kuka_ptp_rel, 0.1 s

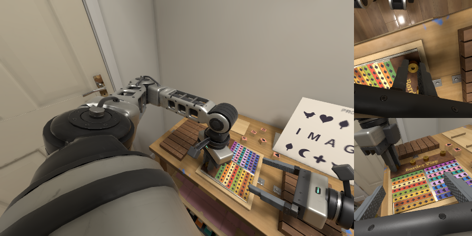R joints 61 31 -79 96 -54 41 -69, 392 82 85, -18 92 -34, 98 19 0, 110. L joints 69 61 -78 135 78 -92 -119, 307 206 45, 0 0 -100, 20 98 0, 18. Torso joints 408. Base. Head 57 38. Camera 87 72 434, 43 66 -62, 84 -54 0

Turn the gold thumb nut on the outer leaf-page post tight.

L: PTP_REL {A1 0.27, A2 0.05, A3 -0.31, A4 0.00, A5 0.05, A6 0.18, A7 -11.96}
L: GRIP(12.1)
